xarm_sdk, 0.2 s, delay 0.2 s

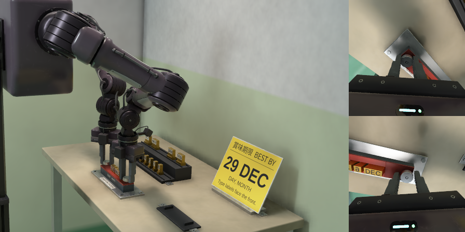R 341 -31 906, 0 0 -100, 30 -95 0, 33. L 344 146 906, 0 1 -100, 67 -74 0, 25. Base. Camera -331 -1431 1513, 50 83 -24, 86 -51 5
right.set_servo_cartesian([340.8, -30.8, 905.6, 179.8, -0.1, 17.4])
right.set_gripper_position(258)
left.set_servo_cartesian([343.5, 146.1, 905.8, -179.8, -0.3, 41.9])
left.set_gripper_position(194)
base.move(0.0, 0.0, 0.0)

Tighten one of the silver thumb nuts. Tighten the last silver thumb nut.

right.set_servo_cartesian([340.8, -31.6, 905.5, 179.8, -0.1, 17.5])
right.set_gripper_position(282)
left.set_servo_cartesian([343.4, 144.4, 905.4, -179.9, -0.2, 42.2])
left.set_gripper_position(279)
base.move(-0.2, 0.1, 0.0)
